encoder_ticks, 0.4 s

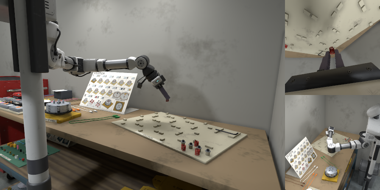R joints -31 83 86 110 108 60 -21, 736 -312 157, 30 -54 -79, 87 49 0, 16. Torso joints 680. Base. Camera -174 -592 299, 90 42 -14, 43 -90 4
1698,2994,3030,3302,3280,2729,1804,16,680,0,0,2048

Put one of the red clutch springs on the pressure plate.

1510,2978,3031,3422,3194,2727,1937,11,680,0,0,2048
